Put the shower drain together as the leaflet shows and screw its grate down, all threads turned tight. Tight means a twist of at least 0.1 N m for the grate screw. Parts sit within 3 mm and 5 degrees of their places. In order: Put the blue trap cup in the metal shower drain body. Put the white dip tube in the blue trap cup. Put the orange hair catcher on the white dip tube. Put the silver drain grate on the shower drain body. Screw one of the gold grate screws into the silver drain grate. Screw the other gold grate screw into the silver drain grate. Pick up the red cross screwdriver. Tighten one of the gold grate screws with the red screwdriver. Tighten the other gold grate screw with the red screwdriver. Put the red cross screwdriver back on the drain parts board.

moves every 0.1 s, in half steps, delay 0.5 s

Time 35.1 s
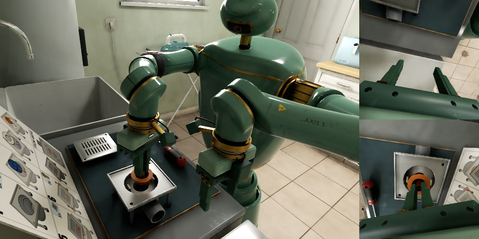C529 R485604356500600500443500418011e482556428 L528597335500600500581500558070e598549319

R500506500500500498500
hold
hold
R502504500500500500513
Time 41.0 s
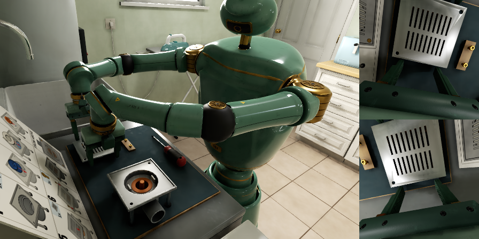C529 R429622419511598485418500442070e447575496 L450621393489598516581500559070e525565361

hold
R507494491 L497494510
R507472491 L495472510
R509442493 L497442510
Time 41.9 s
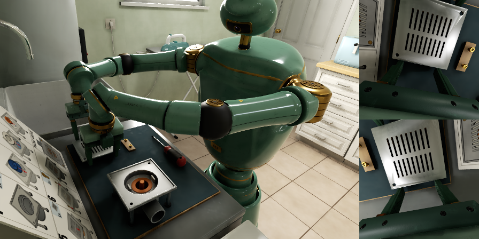C529 R429619418510598486418500443070e447572495 L449618393490599514581500558070e524562363

R568472426e505500437 L558472447
R574486422 L563488441
R574490422 L563490443
R574490422 L563490443
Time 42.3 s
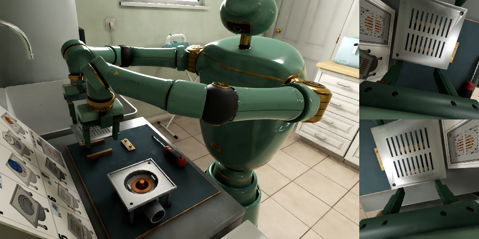C529 R432601416509599486418500443070e446562491 L452600390490599514581500558070e528551359

R574492422 L563492443
R568494426 L567494432
R564496428 L568496430
R564494430 L568496430
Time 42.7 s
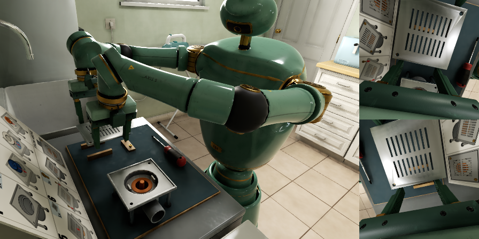C529 R444596402510599486418500443070e448562477 L464596376490599514581500558070e540549342

R565494432498500500500 L567494432
R559496437 L563494437e566494470
R550496446 L554496445e558496477
R529496467 L532496469
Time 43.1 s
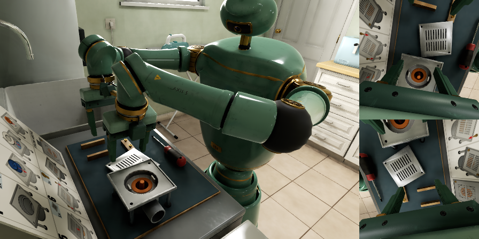C529 R460595386511598486418501442070e453561461 L478594362489598515581500558070e555550330

R511498489498500500500 L511498489
hold
hold
hold
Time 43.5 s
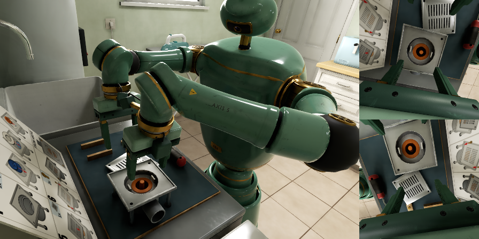C529 R473594371511598485418501442070e461560448 L491594348488598515581500559070e569550323

R500500502
L502500502
L502500500
hold
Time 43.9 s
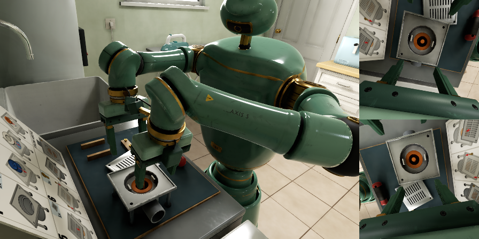C529 R475594369511598485418500443070e462560447 L493593345489598516581500558070e570550323

hold
hold
R483502513500474506470 L500502528500482496470
R464508525503448512500 L501506558499464492500
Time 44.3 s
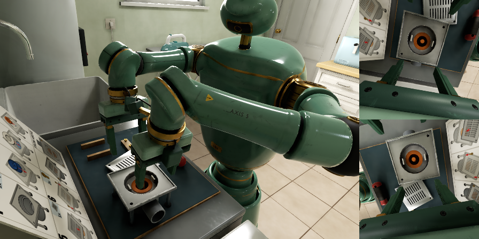C529 R475594369511598485418500442070e462560447 L494593345489598515581500559070e571550323

R447512537505428516500 L499508586497448488500
R441514541507418517500 L500510600495436486500
R439516543507414515500 L501510608495430488500
R439522543509414513500 L499510610495428488500
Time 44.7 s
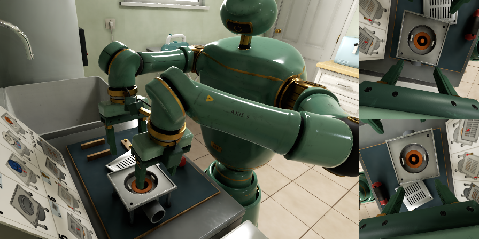C529 R475594369511598485420500440069e461559448 L494594346489598515580499560065e570550323

R447546539509424511500e486510523 L499512610495428488500
R460568529509442507500 L501518606495430490500
R479570516504468504500 L501542586496444494500
R494554504 L501566560496462496500
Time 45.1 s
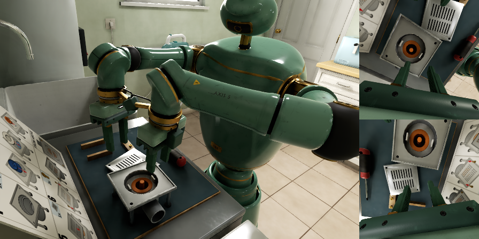C529 R463597377505600493463495407040e458555453 L494596365493599509549496587040e562541329

R502530500500498502500 L501570530498480498500
R502510500 L501554510
L502530502502498502500
hold
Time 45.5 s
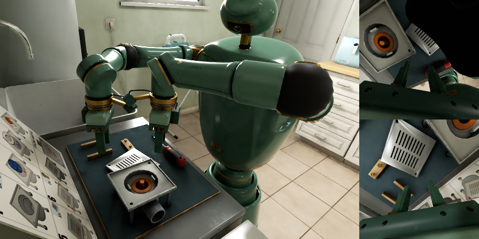C529 R453609384501600500513500401040e456559457 L494600387499600502498498600040e548532341

hold
hold
R500498500
R502498502498498500496 L500500500500504500460
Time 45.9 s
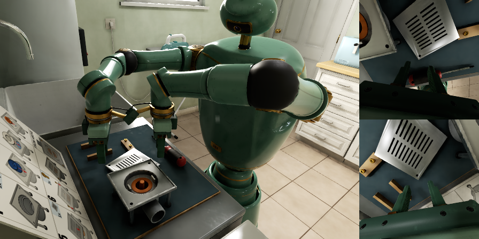C529 R453615384500600500515500401040e455561457 L494614393501600500485500599040e543537344

R511500509492482499500 L502504496500522500500
R519502516486466495500 L503508490500542500500
R524502520483456493500 L505510490500552500500
R528502522483454491500 L505510490498556500500
R528502524481454490500 L505510488498556498500
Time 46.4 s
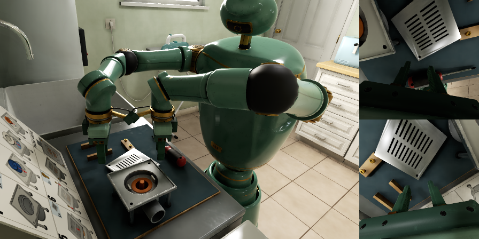C529 R452615384500600500515500401039e455561457 L494614393500600500485500599039e543537343

R528502524483454487500 L505510488498554498500
R528500524485454487500 L503516486500550500500
R530502524487456487500 L501522486500544500500
R526512520489462487500 L497528488500528500500
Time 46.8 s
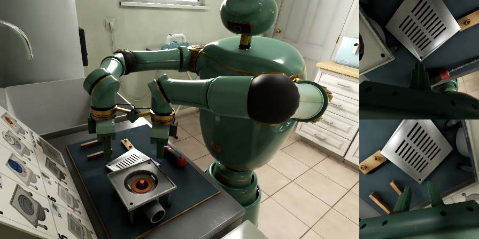C529 R456615387504599490540489409036e451565467 L495616391500600501516500599000e544542340

R519522516491472489500 L495530490
R511528509496484494500 L496526494
R504528504 L500520498
R502522500 L500510500498500500500
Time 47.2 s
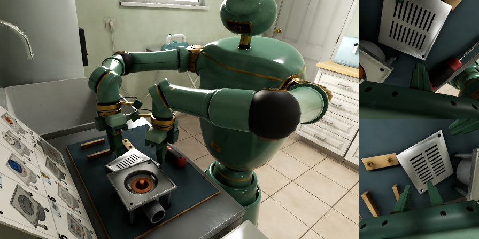C529 R462615392518596481566474430036e448569476 L495619388500600500553500585000e546549337

R502516500
R500510500
hold
hold
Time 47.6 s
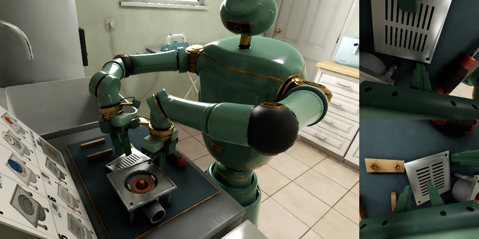C529 R465620395527594480576466444036e448573479 L494625386500600500560500580000e545553337

R502502498 L500504502
R504500496 L498502504
R503500494 L497502506
R503496494498500498500 L495500506
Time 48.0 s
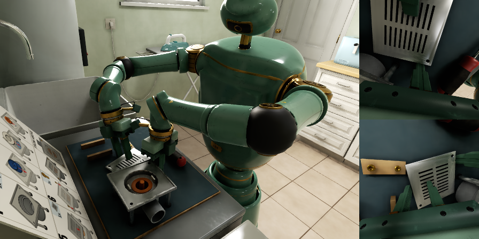C529 R466623395527594480576466444036e448574479 L494625386500600500560500580000e545553337

R504486496496500494500
R502476498491500489500
R504472498489500485500
R504472498487500483500
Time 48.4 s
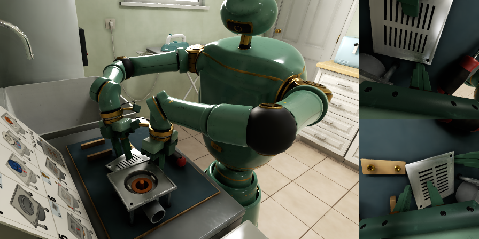C529 R466623395527594480576467444037e449574478 L494625387500600499560500580000e544553337

R506474498486500481500
R506476498486500481500
R506478498486500481500
R506478498486500481500
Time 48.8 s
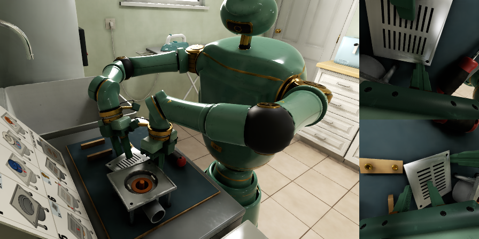C529 R466620394532592476574460446037e448575480 L494625387501600499560500580000e544553338

R508480497486500481500
R508480497486500481500
R510480495486500481500
R513482491489500483500
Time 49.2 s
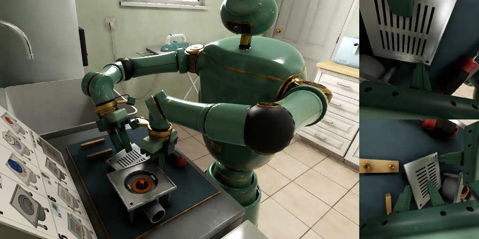C529 R467615393544584467568446450037e448577484 L494625387501600499560500580000e544553338

R517488487493500489500
R521494486496500494500
R515498491
R506500498
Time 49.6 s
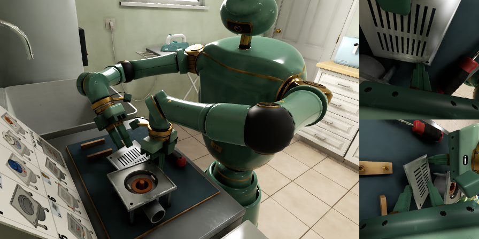C529 R468611393554573459559432456037e449581486 L494625387501600499560500580000e544553338

hold
hold
R500500500500500500464
hold
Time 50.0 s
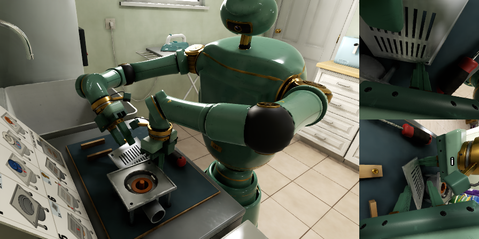C529 R471608390560567456554426460036e449583485 L494625387501600499560500580000e544553338

hold
hold
hold
hold
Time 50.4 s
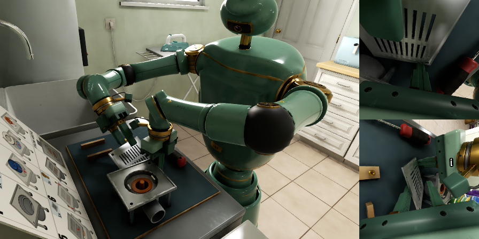C529 R471609390560567456554426460022e449583485 L494625387501600499560500580000e544553338

hold
R500500502502502500500
R498502502
hold
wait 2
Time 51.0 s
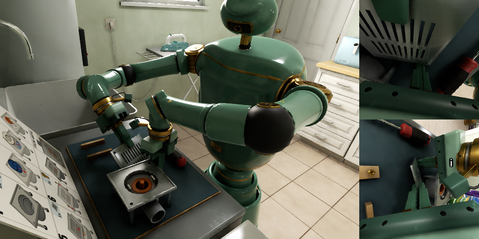C529 R471608390560567456554425461004e450584485 L494625387501600499560500580000e544553338

R487492511 L504486504
R474484520 L510468503
R468474525 L508442501
R470466525498498502500 L508422501
R478454520497494508500 L506410501
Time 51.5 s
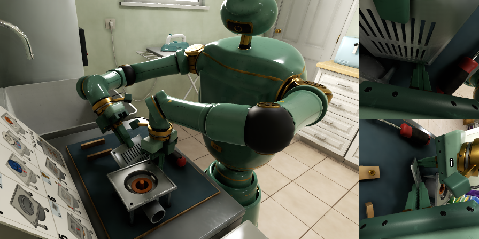C529 R471609390560566455554425461004e450584485 L494625387501600499560500580000e544553338

R487444513495488514500 L504408496502500500500
R494432504494482521500 L504422472502506502500
R500424500494478525500 L505442443504512504540
R504422496494478527500 L507468419506514505540
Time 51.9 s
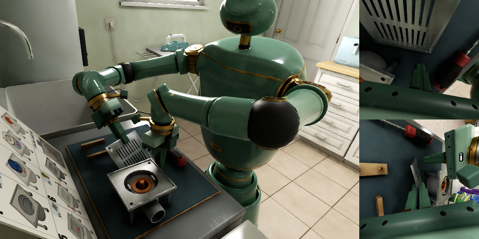C529 R466605394559568456554426460004e448580489 L495616387500600499560501580000e546545337

R504424496492476527500 L506484407507518507540
R505434492488468527500 L506492403507518507540
R509444485482462528500 L506492401507518507540
R510456477478456528500 L506492401509520507520
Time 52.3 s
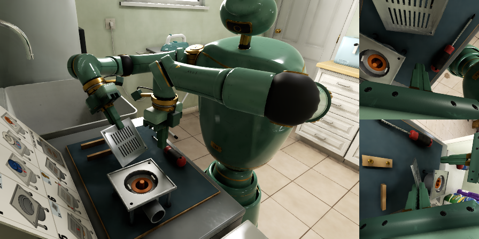C529 R463593397555574460567433468004e447569487 L496599383499600501562500578000e554537335

R514468473476452530500 L506492403509518507500
R513478469474450528500 L505492413506516505500
R513486469472450526500 L504494429504514506500
R513490469472450526500 L503496462502508504500
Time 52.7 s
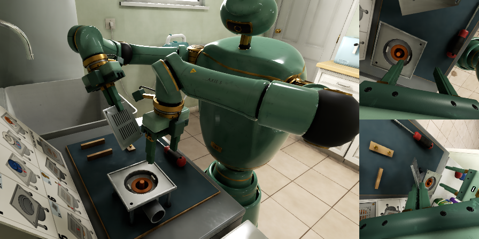C529 R463578395546582466585448489004e447556481 L496595363493600507572500569093e567544325

R515492467474450526500 L503498488
R515492467474450526500
R515494467474450528500
R515494465474448528500
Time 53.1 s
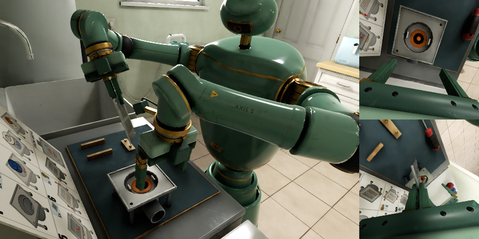C529 R466572388540585466590469530004e449551475 L497593343490598515581500559100e574550322

R515492465476448528500
R515494467476448528500
R515496467474448528500
R515500469474450526500
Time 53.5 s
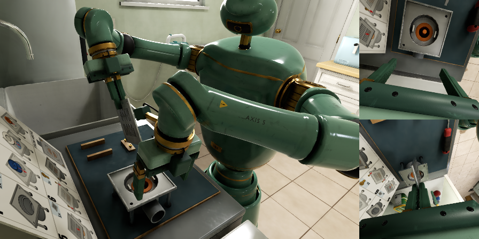C529 R469571381536586463576497565004e451549469 L497593339489598516582500557100e575550321

R516506471474452524500
R516512475474454520500
R514514479475458516500
R512520481473462514500
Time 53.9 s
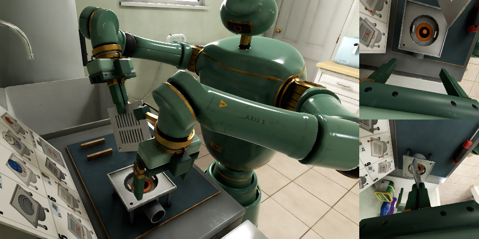C529 R472571373532586461543524587004e454547463 L497593339489598515582500557100e575550321

R515524483471464512500
R515526483471464512500e494550502
R513528485471464512500
R515528485471466512500
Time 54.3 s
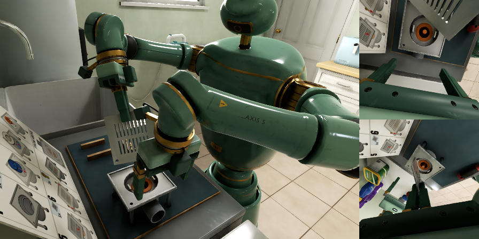C529 R475574367532584455504546589004e455551460 L497593339489598515582500557100e575550321

R513524487473472512500
R509512493483482507500
hold
R500498502498500500500
